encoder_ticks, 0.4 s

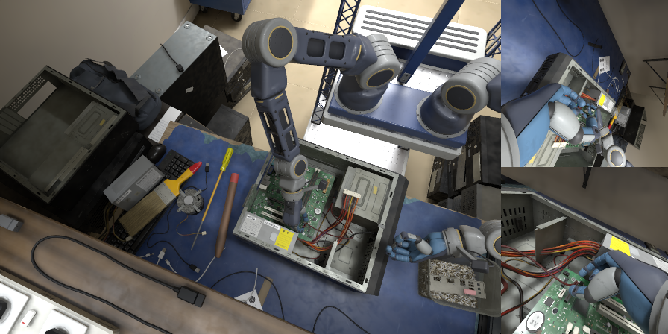R joints 58 56 47 124 -10 -15 -12, 674 -175 55, 5 46 -88, 100 -8 1, 12, tips 13 22 104, 13 57 105, 6 36 62, -8 34 55. L joints 59 56 67 118 37 23 33, 681 22 241, 4 -99 11, -49 7 87, 15, tips 14 -20 90, 14 -59 91, 5 -37 63, -8 -34 56. Torso joints 500. Camera 853 -217 959, -31 -19 -93, -36 93 -7
2709,2685,2579,3461,1937,1881,1909,12,13,22,104,13,57,105,6,36,62,-8,34,55,2722,2681,2806,3386,2471,2309,2420,15,14,-20,90,14,-59,91,5,-37,63,-8,-34,56,500

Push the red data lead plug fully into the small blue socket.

2505,2528,2419,3517,2079,1773,1878,12,13,22,104,13,57,106,6,37,61,-8,34,55,2722,2680,2806,3386,2471,2309,2420,15,14,-20,90,14,-59,92,5,-37,63,-8,-33,55,500
